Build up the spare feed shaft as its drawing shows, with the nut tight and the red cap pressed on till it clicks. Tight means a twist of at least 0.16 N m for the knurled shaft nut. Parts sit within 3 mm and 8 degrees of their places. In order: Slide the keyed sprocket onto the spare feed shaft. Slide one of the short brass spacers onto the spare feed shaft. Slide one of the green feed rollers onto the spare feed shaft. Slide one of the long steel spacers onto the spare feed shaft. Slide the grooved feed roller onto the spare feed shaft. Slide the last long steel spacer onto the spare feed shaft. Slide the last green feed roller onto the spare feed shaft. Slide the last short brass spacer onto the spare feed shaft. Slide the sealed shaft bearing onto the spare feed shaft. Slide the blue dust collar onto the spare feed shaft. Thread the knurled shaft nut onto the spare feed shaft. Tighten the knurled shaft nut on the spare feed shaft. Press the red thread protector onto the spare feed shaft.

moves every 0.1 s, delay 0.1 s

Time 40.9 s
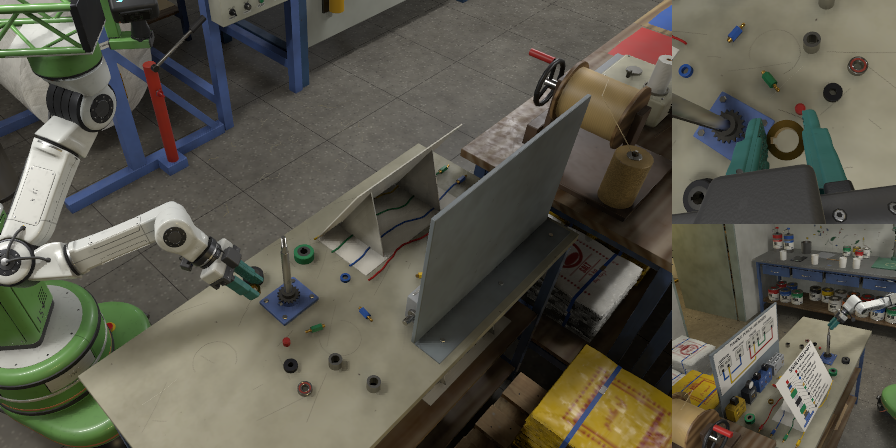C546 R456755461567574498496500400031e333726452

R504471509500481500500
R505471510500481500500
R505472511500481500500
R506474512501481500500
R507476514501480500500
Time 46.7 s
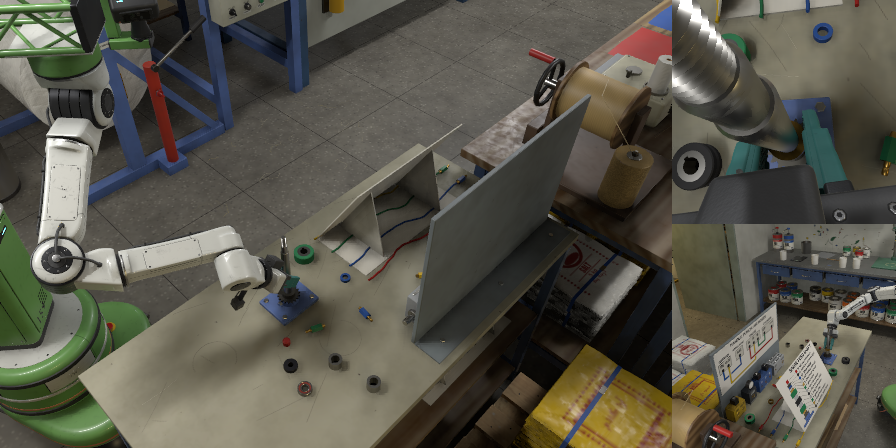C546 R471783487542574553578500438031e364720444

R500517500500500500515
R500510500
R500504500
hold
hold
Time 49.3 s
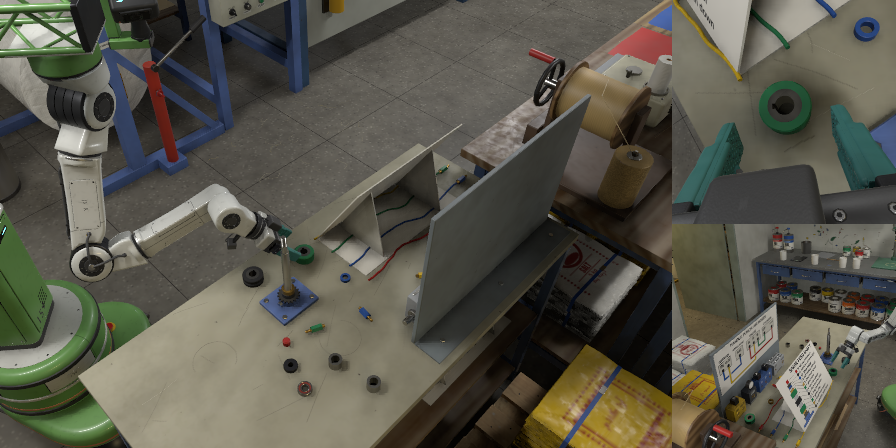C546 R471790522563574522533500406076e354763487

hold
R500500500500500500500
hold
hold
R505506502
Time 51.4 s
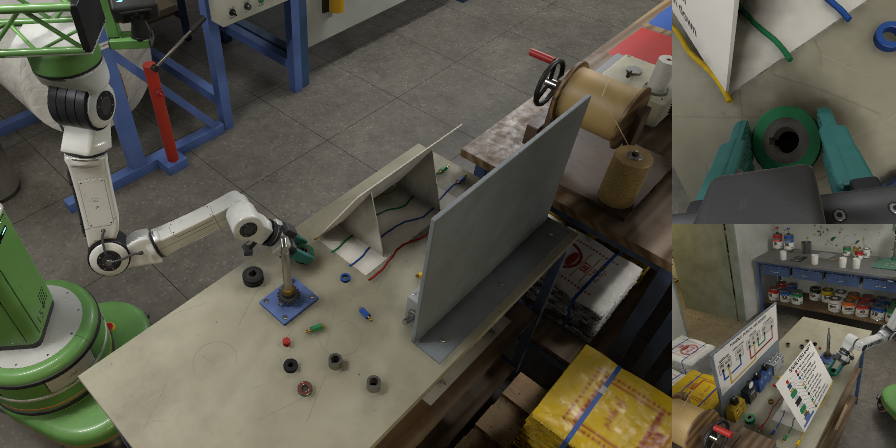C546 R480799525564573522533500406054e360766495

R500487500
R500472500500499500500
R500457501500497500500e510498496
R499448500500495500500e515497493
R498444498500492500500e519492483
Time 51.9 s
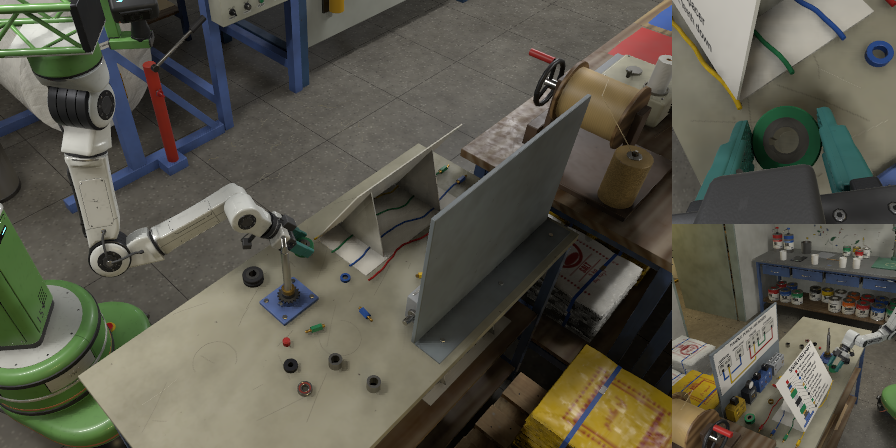C546 R480787525563574524535500406054e363766493

R497444493500490500500
R496446483500488500500
R494449475500488500500
R493452469500488499500
R492455466500488499500
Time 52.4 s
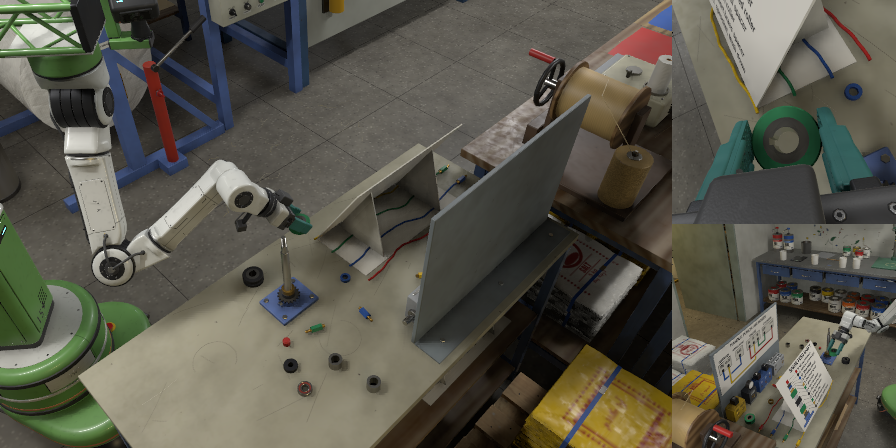C546 R478760517557574535552500415054e371754474

R492457463501488500500
R491458461501488500500
R491459461500489500500e497459462
R491460461500489500500
R492463463500490500500
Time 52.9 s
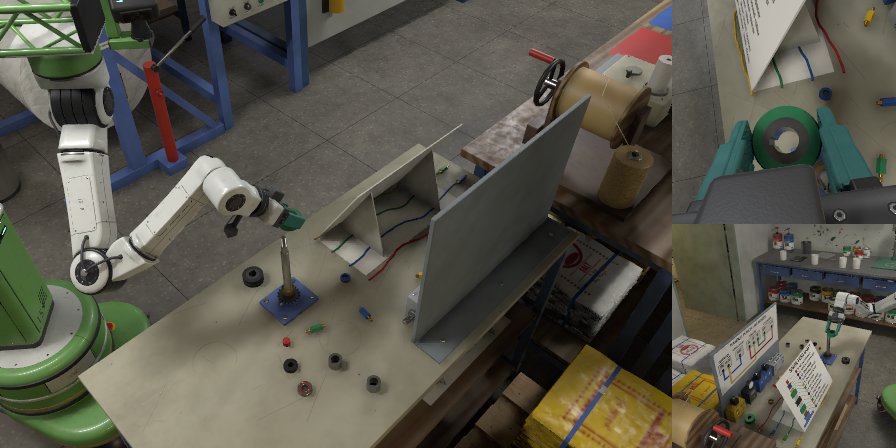C546 R473738498549574546569500427054e371735454

R493471469500491500500
R496490481500494500500
R498509493
R500512499
R500505500
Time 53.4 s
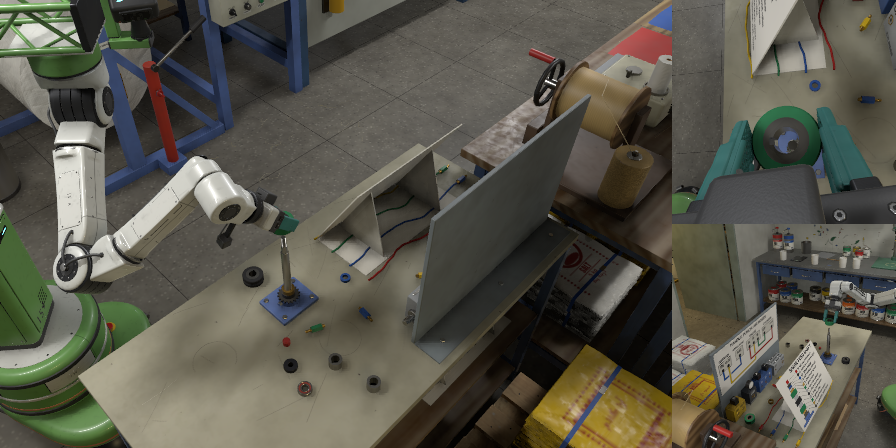C546 R471732488544574552577500436054e370730450

hold
hold
R500510500500501500500
R500521499
R500528499e492516510
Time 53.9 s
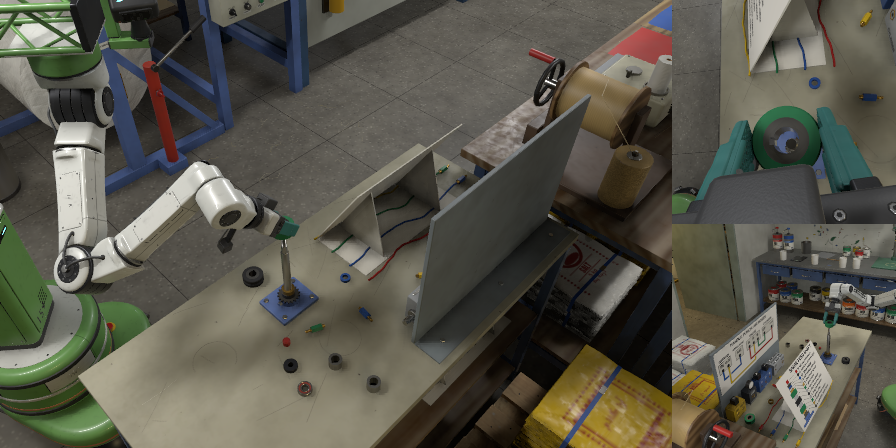C546 R471736488544574551576500435054e369733452

R500528500e492515510
R500525501e493513509
R500520500500501500500
R499511499
hold
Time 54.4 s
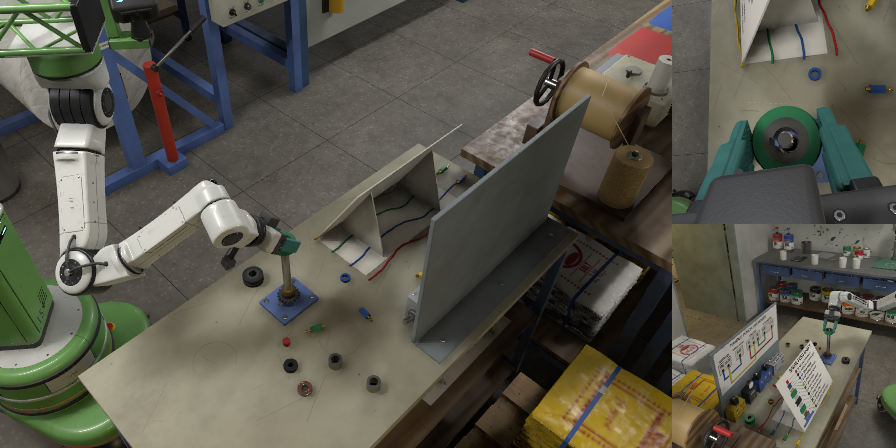C546 R471748487545574551575500434054e366739456

hold
hold
R500500500
R500501500500499500500
R500502500
R500504500
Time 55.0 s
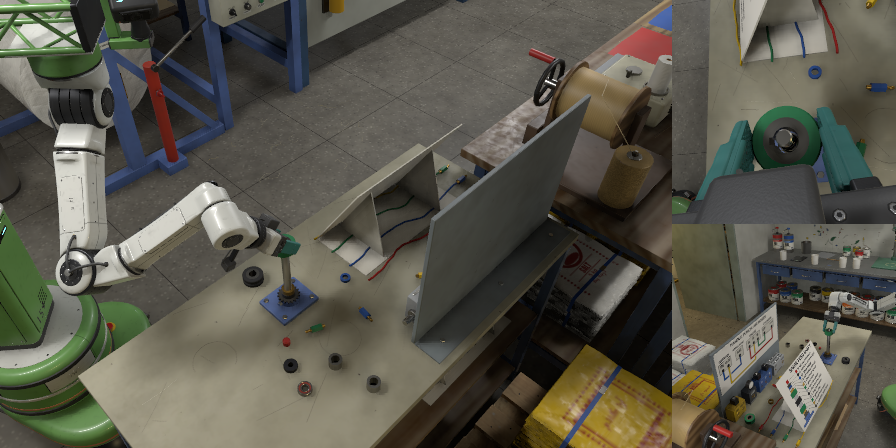C546 R471749487544574551576500435054e366739456

R500505500
R500505500
R500505500
R500505500
R500506500
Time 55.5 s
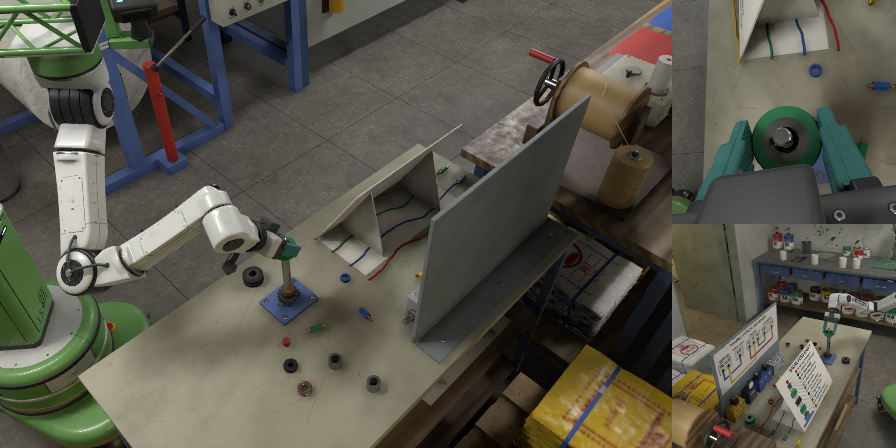C546 R471752487544574551576500435054e365740457

R499505500
R500504500
hold
hold
R499501500
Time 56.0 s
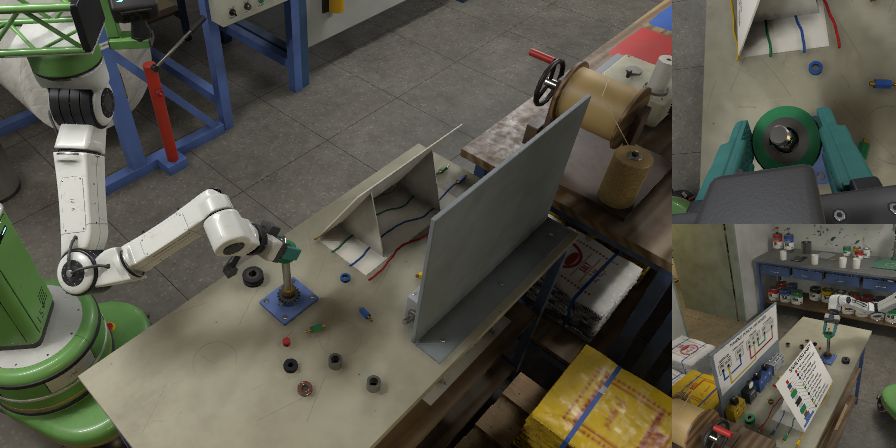C546 R471754487544574551576500435054e365741458

R499508500
R500516500
R500520500
R500521500
R500521500
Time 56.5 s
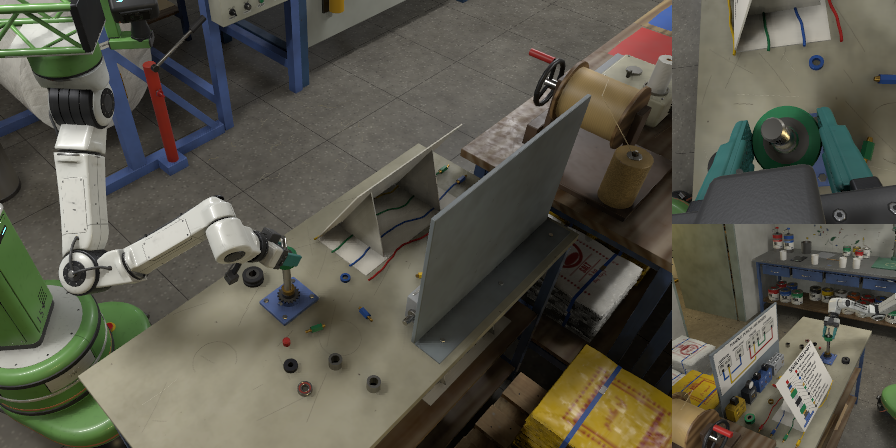C546 R471761487544574551576500435054e364745462

R500521500e496507507
R500521500e495507507
R500521500e496507507
R500521500e497507508
R500522500e497508509
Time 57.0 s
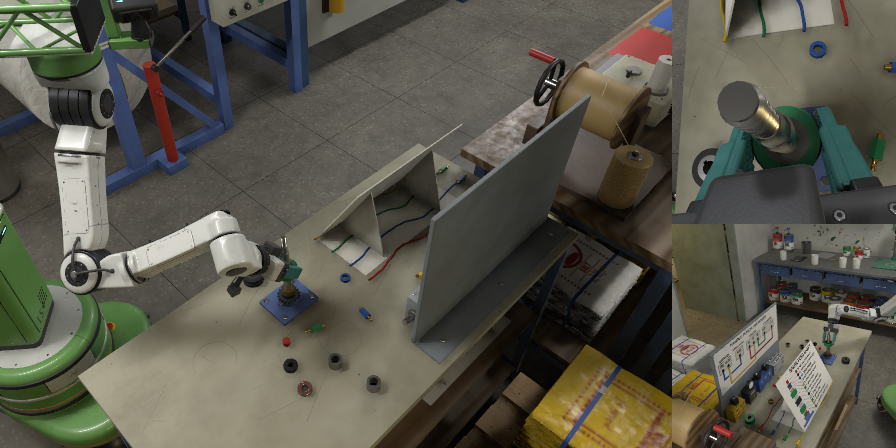C546 R471773487544574551576500435055e362749466

R500521500e497507508
R500521500
R500520500
R500517500500500500515
R500510500
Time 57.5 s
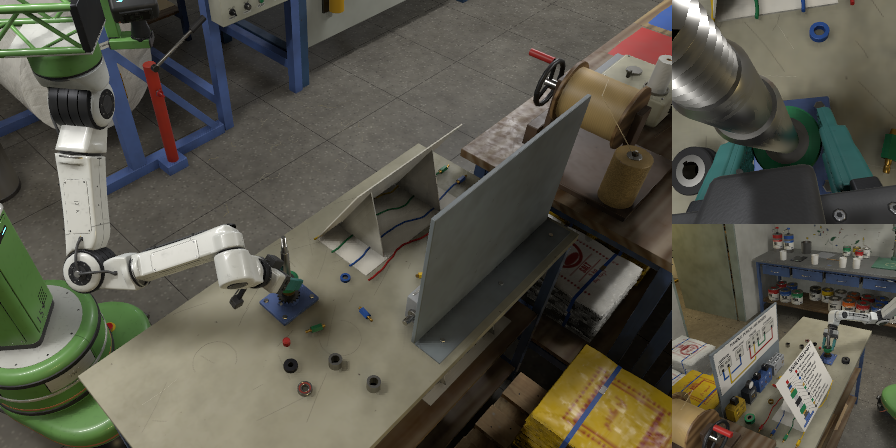C546 R471783487544574551576500435054e361752470

R500504500
hold
hold
R499500500
hold
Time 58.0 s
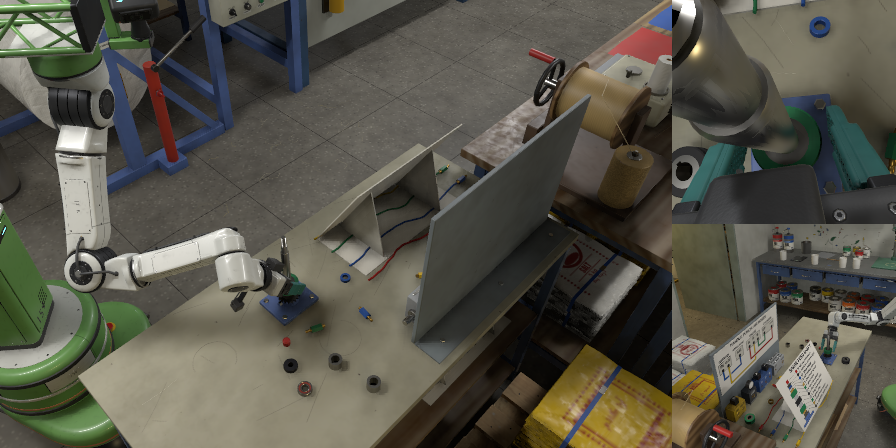C546 R471785487544574551576500435069e361753470

hold
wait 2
R493496491
R486491479500501500500
R483488465500503500500
R487489458500504500483
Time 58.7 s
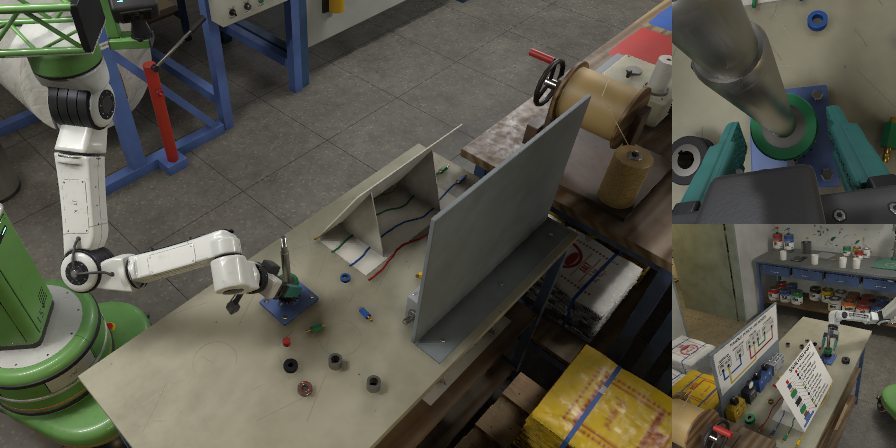C546 R467782482545574551575500434069e357751468

R502495452500507500500e500486484
R519501451500510500500e513485483
R529505452500512500500e523486485
R532507453500513500500e526487488
R533507453500514500500e528487489
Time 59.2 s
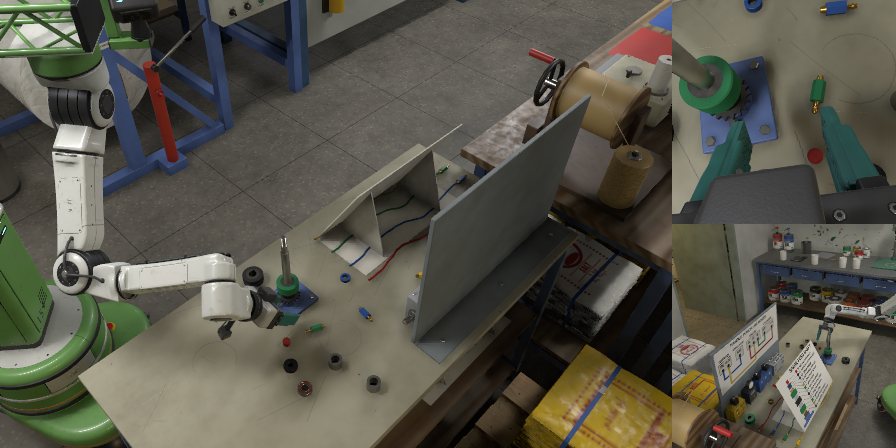C546 R474782457552574544564500423052e364744461

R533507454499514500500e530486490
R533510459499512499500e531486492
R532513467499510499500
R526516482500507500500
R518515495499504500500
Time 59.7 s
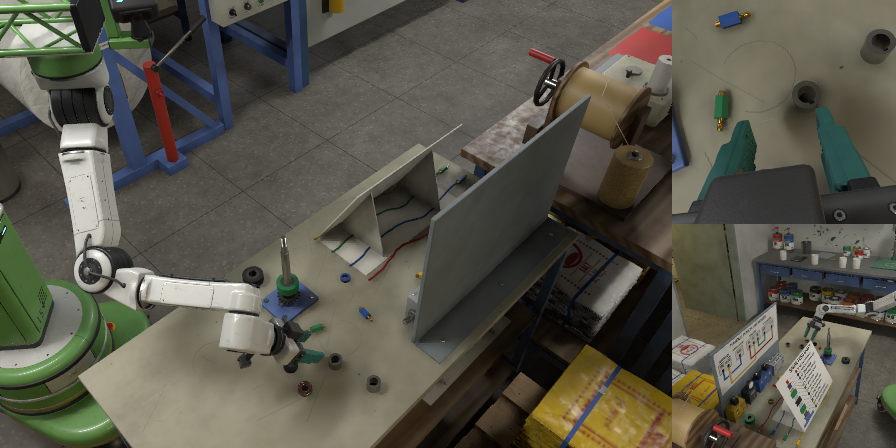C546 R490787437559574532548500412052e380737457

R510510500
hold
hold
hold
hold
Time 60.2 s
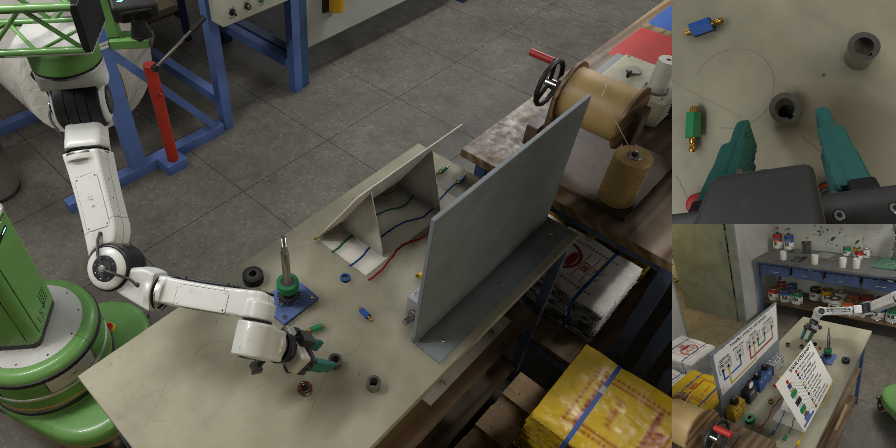C546 R494791437560574530546500411052e382737458

R500499501e501503503
Re504510510
Re507514515
Re509515517
Re510513517
Re511512516
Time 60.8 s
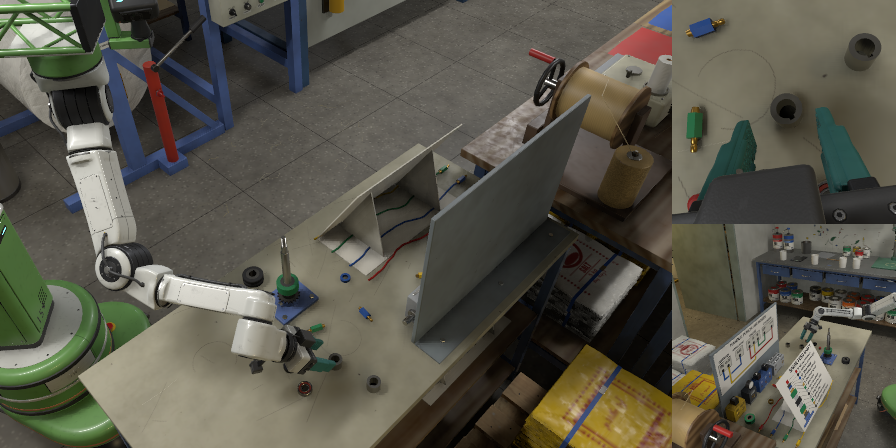C546 R494790437560574530546500411052e386743465

Re511510516
Re512509516
Re512508515
Re512507514
R500500500e510505512
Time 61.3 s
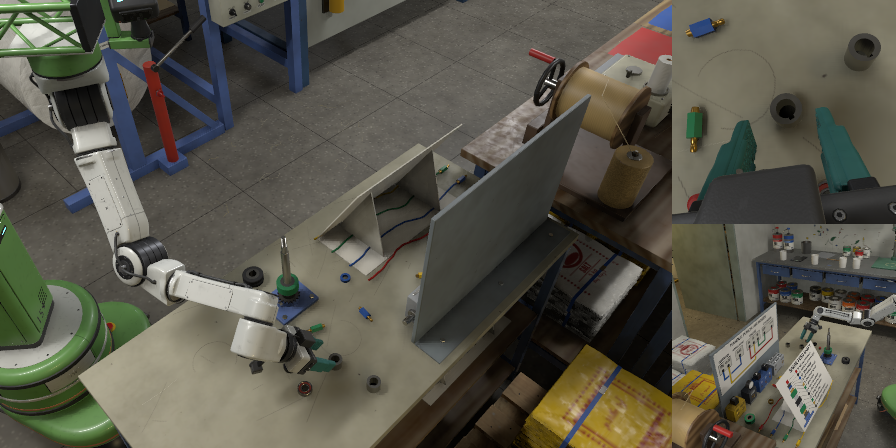C546 R494790437560574531546500411052e392748473

Re506503507
hold
hold
hold
R505506502
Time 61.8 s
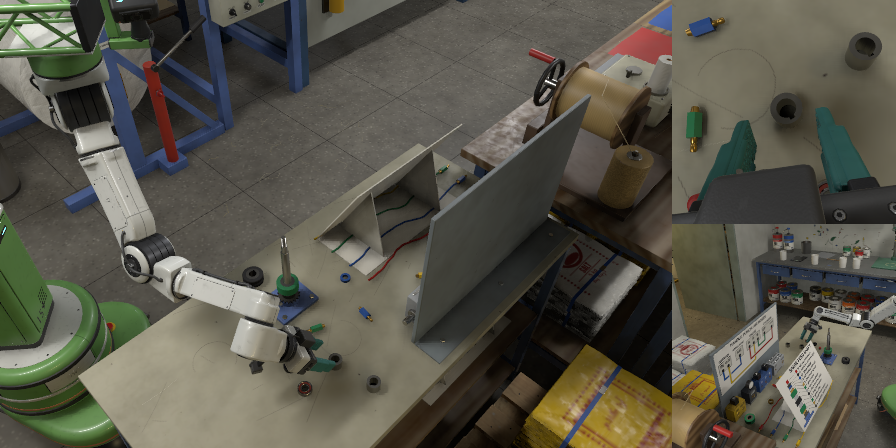C546 R494791437560574530546500411052e393749475

R510512505
R514517508
R515517508
R513516506
R510511505500500500460
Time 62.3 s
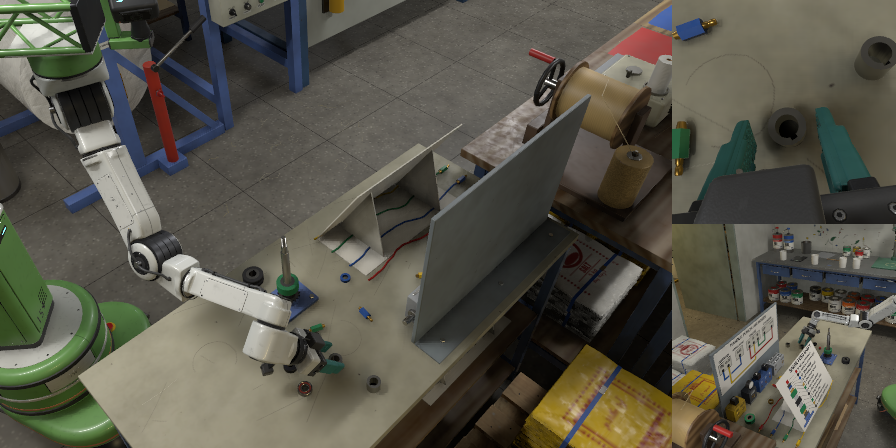C546 R500798440560574531546500411052e398747476

R505506502500500500460
R502502501500500500460
R500501500
hold
R500500500500500500460
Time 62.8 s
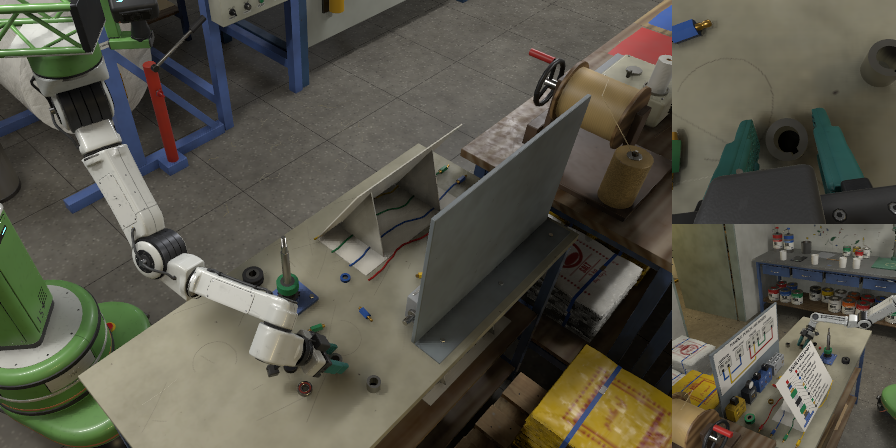C546 R502800441560574531546500411038e400746476

R500499500500500500462
hold
hold
hold
R499487501500502500500
R498474502500504500500
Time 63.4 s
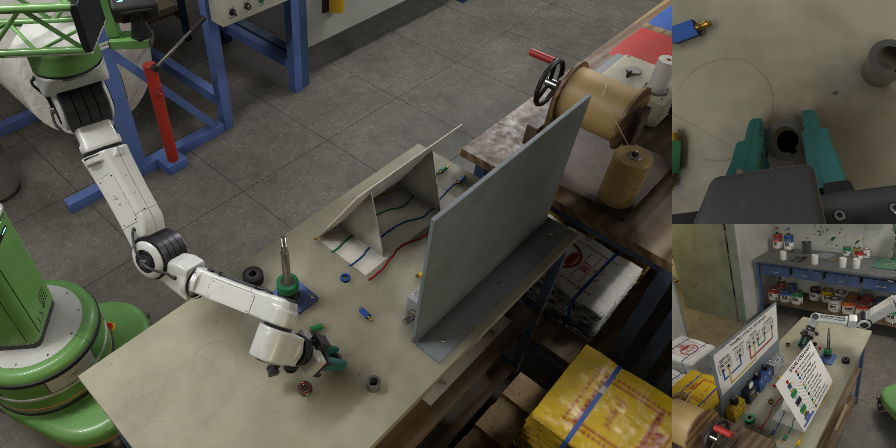C546 R502799441560574530545500411031e399746476

R497461505500509500500
R495455508500513500500
R494455510500517500500
R493458509501518499500
R494462510501519499500
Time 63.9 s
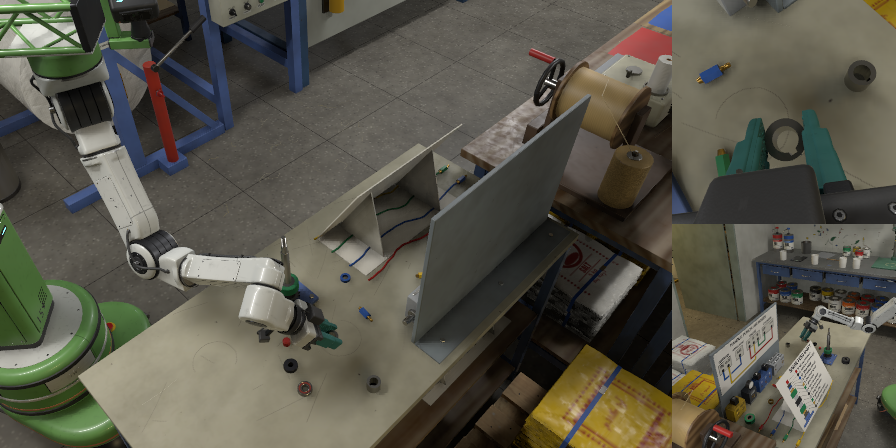C546 R499777445566574515522500403031e392755483

R493465510500519500500
R493468511500519500500
R493469511500519500500e498507512
R492471512500519500500e500505510
R491472513500519500500
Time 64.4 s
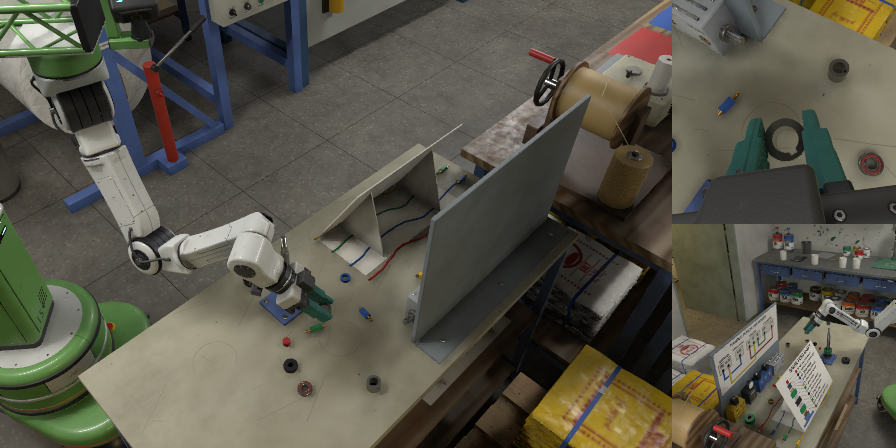C546 R495761450567574492488500401031e391759491

R490474514500519500500
R489477516500519500500
R488481519500519500500
R486485521500519500500
R484490524500519500500
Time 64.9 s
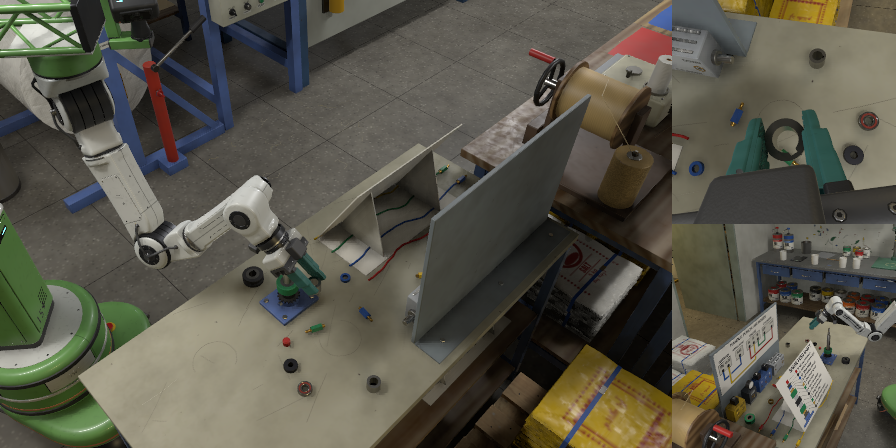C546 R488749459561573470455500411031e392761498

R482493526500519501500
R483491526500519501500
R483487524500519501500
R484483523500519500500
R486480521500519500500
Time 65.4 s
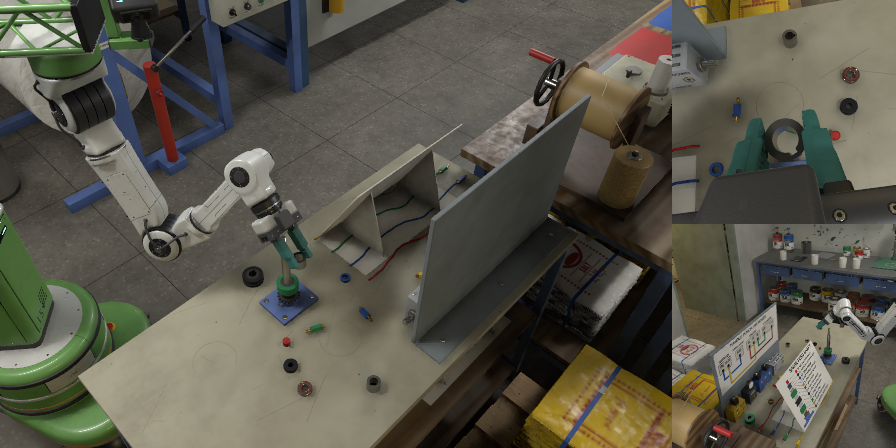C546 R479743471547573451428501431031e395762505

R490482516500515500500e520494512
R493486510500510501500e519496524
R495491509500507501500e518498536
R494491508500507501500e516498538
R494491508499508501500e515496536
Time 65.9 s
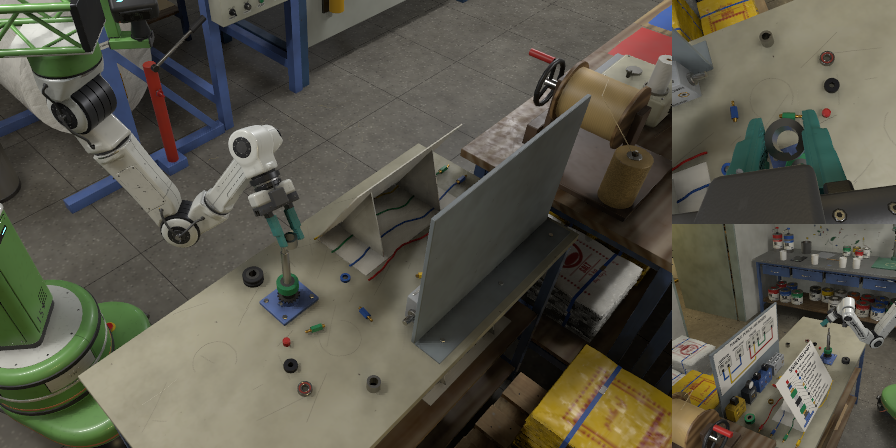C546 R475736477537574443416501446031e405760518

R492489510499511500500e516493538
R490488514500513500500e516491542
R490494514500512501500e510493534
R493502510500509501500e501498518
R496505505500505500500e497502506
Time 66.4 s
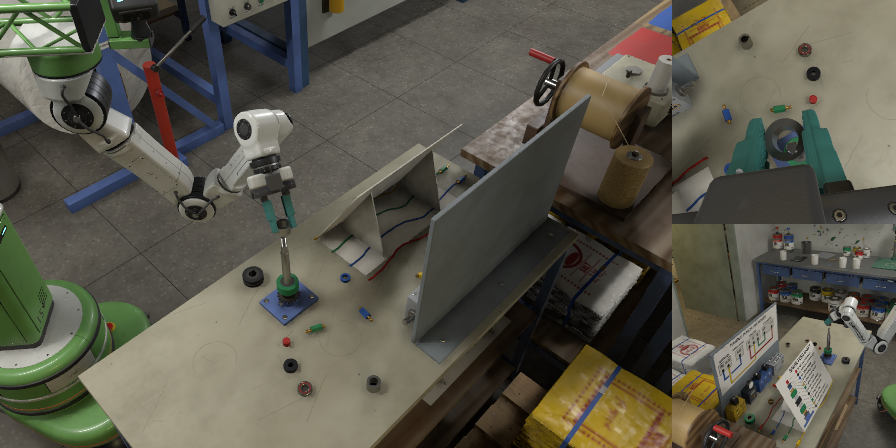C546 R470733483525574437407500463031e410757534

R499502502500502500500
hold
hold
hold
R500509500e493504504
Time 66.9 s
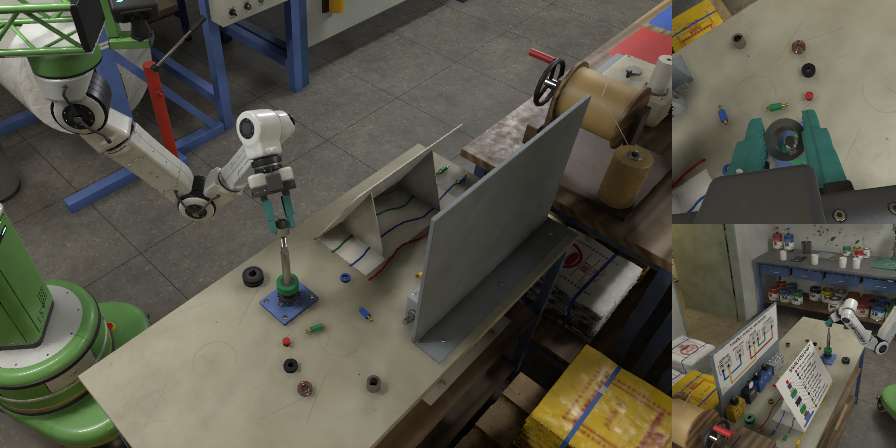C546 R470734483524574437406500465031e410758534

R500519499500499500500e485508506
R500526500e480511504
R500526500
R500523500
R500518500
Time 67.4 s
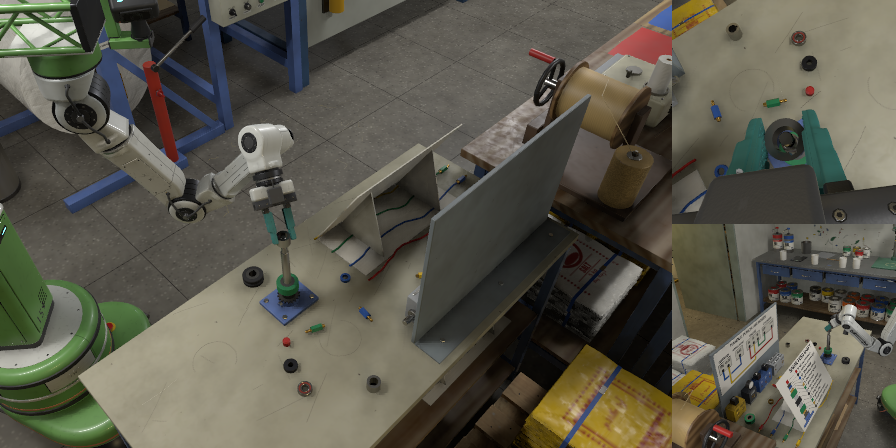C546 R470746483524574437407500464031e401762535

R499510500
hold
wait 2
R500500500
R501501499
R501502499500501500500
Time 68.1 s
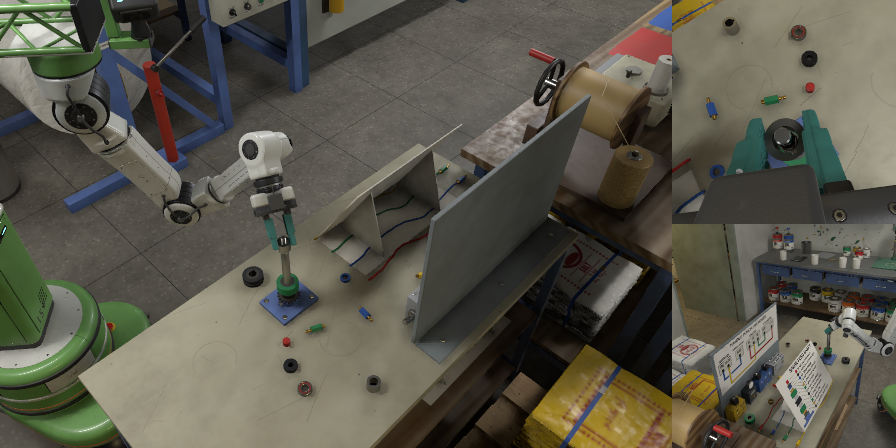C546 R470749483524574437407500464031e399763535

R500504500
R500505500
R500506500
R500505500
R499505500
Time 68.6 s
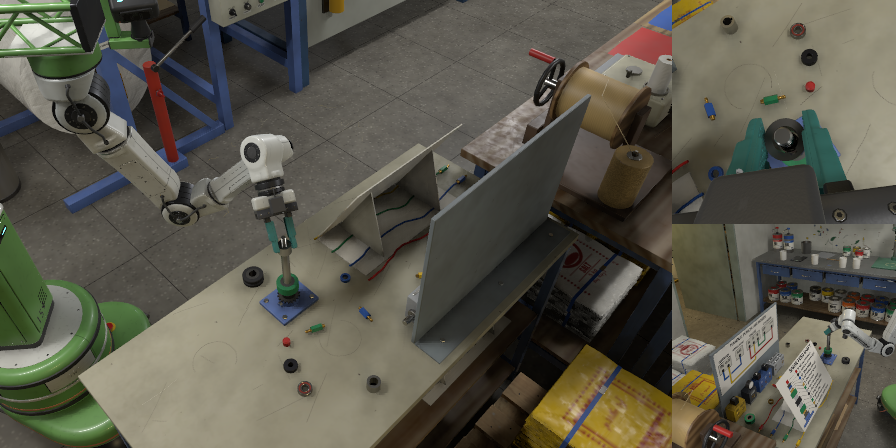C546 R471751483524574437406500465031e397764535

R500506500
R500506500
R500505500
hold
hold
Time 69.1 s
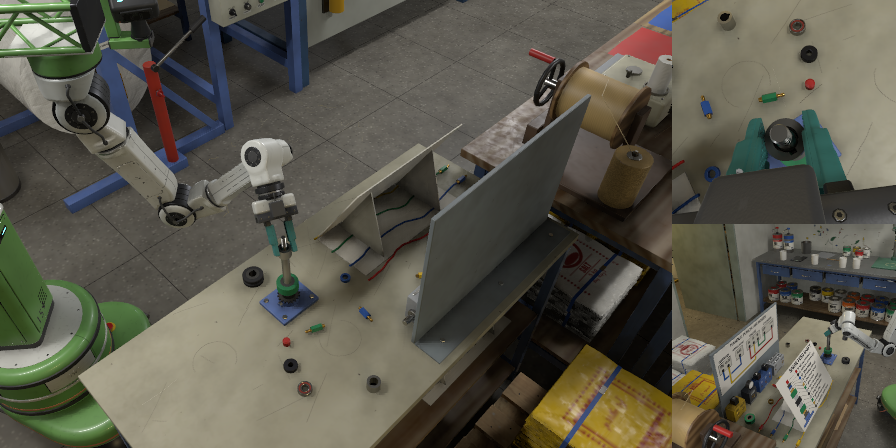C546 R470754483524574437406500465031e395765534

hold
R500507500
R500515500
R500520500
R500520500
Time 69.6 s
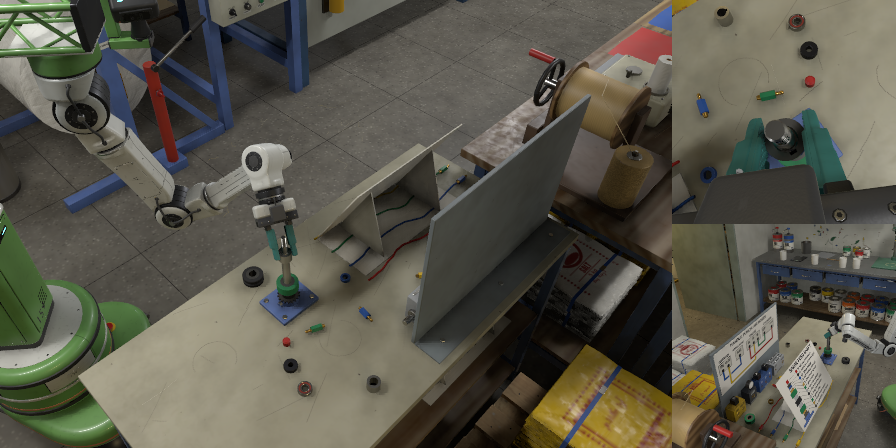C546 R470759483524574437406500465031e392766534

R500520500
R500520500
R500520500
R500520500
R500520500
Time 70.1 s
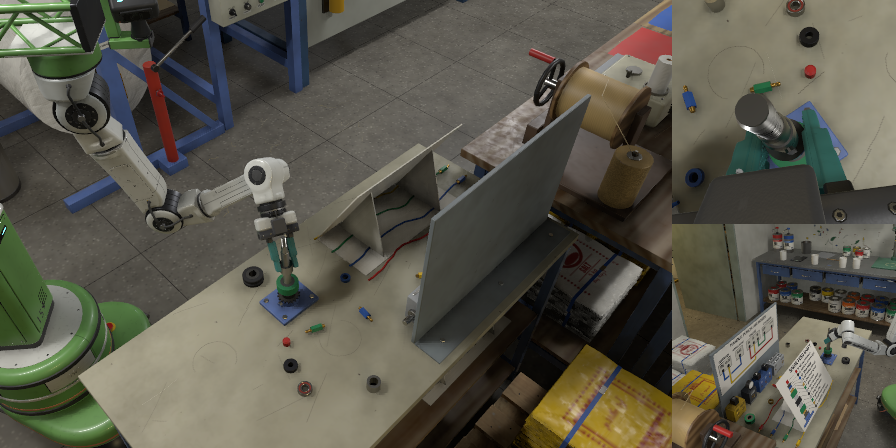C546 R470770483524574437406500465031e386768532

R500519500
R500518500
R500515500500500500516
R500510500
R500504500
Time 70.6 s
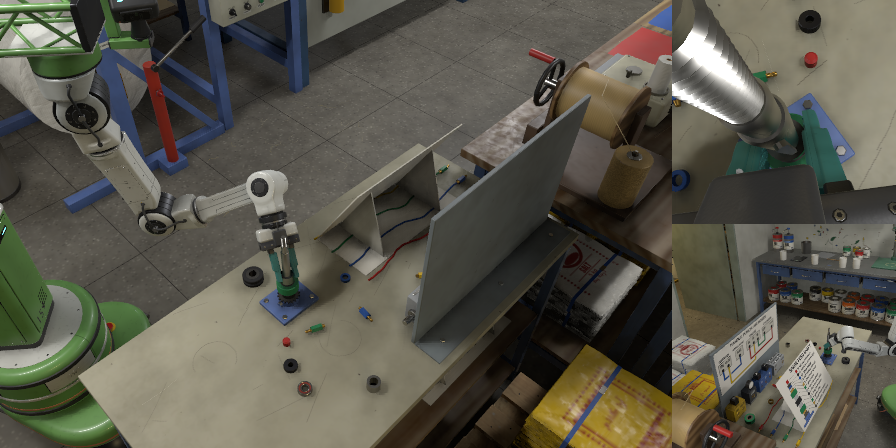C546 R470778483524574437406500465031e382770531

hold
hold
R500500500
hold
hold
hold
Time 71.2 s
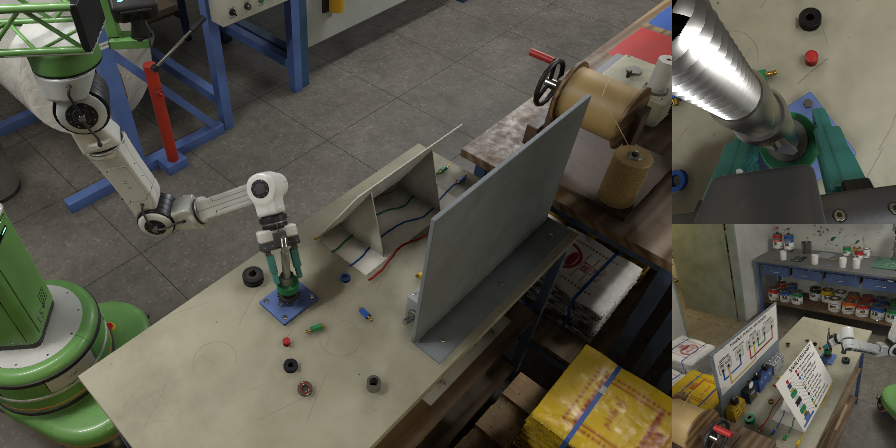C546 R471779483524574437406500465047e382770531

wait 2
Re500500505
hold
Re501499510
Re502499512
Re502499513
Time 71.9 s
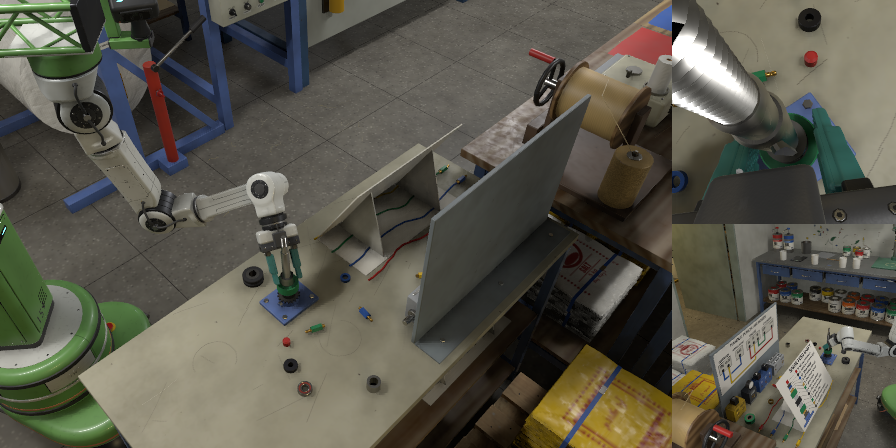C546 R471779483524574437407500465047e382769535

Re502499512
Re502498513
Re502497515
Re503496517
Re504496520
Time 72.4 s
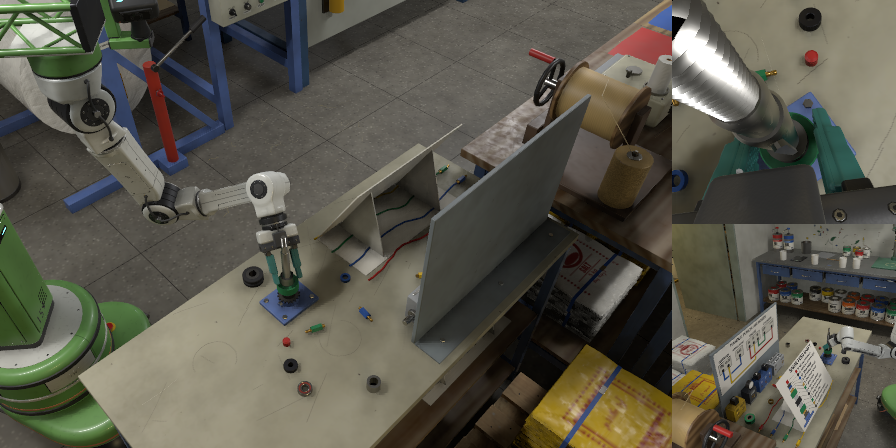C546 R471779483524574437406500465047e384768542

Re505494523
Re507492526
Re508490529
Re510488531
Re511485533
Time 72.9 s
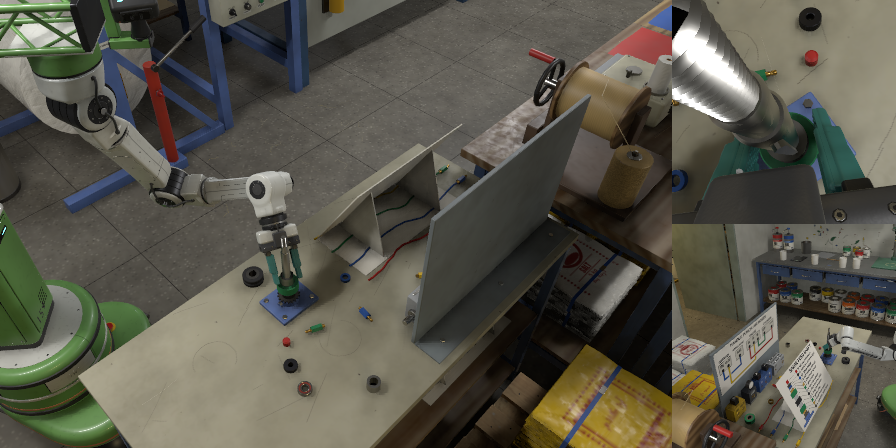C546 R471779483524574437406500465047e388763556

Re513483533
Re514480533
Re516477533
Re517474532
Re518472530
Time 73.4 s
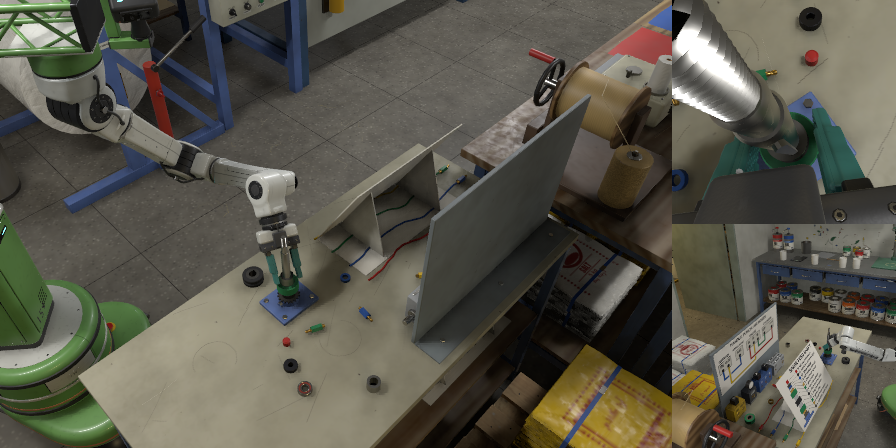C546 R471779483524574437407500465047e395752573

Re519470528
Re520469526
R500500501e516475519
Re508487509
hold
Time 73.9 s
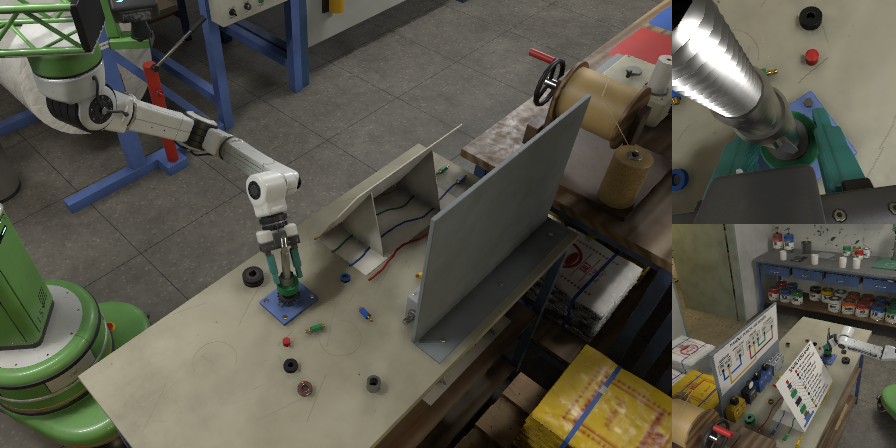C546 R471779483524574437406500465047e404740583

hold
R499499501500500500529
R496496509
R491493520
R486490532
R480491537
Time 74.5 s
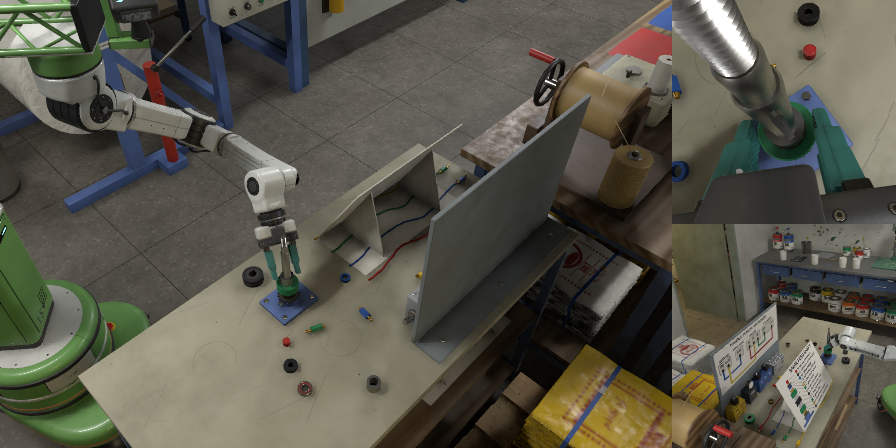C546 R468777489524574437407500464055e398739589

R473500536e460496524
R467511532500500500500e454498521
R462518528
R461520526
R465521522
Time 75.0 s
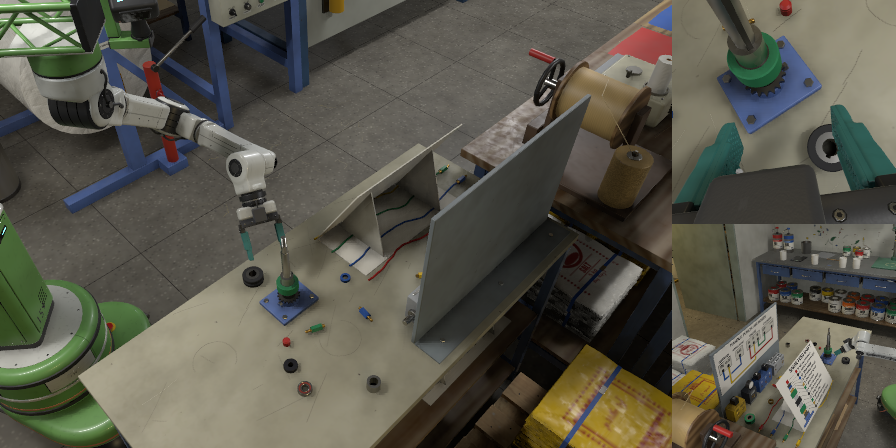C546 R452780505525574437407500464076e374738598

R470522516
R481520506
R493517497
R499510495
R500504498
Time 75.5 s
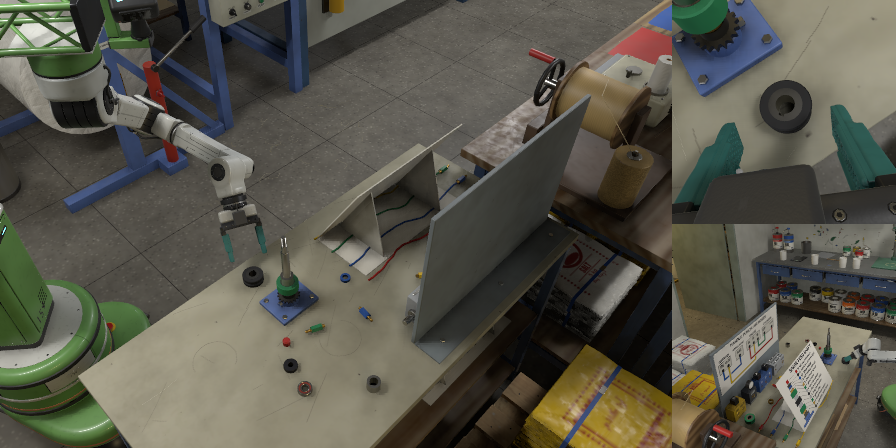C546 R442790510524574437407500464076e364739598

hold
hold
hold
R503505494
R505511488
R506516484
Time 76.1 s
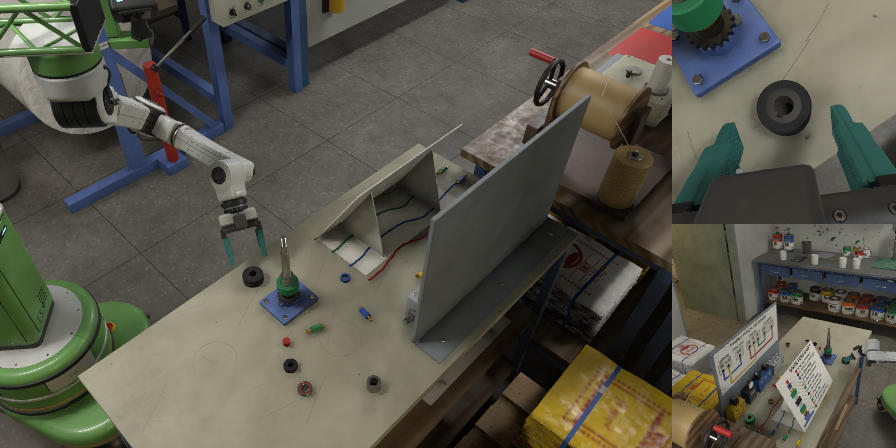C546 R443792508524574437407500464076e366741597

R506517485
R505515486
R504512490500500500460
R502507494500500500460
R501502498500500500460
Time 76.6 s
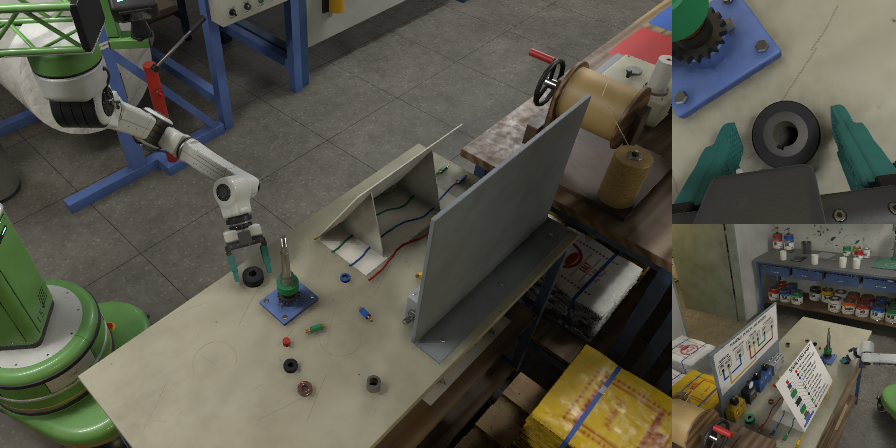C546 R445800501524574437407500464076e370745592

R500500499
hold
R500500500500500500460
R500499500500500500460
R500499500500499500460
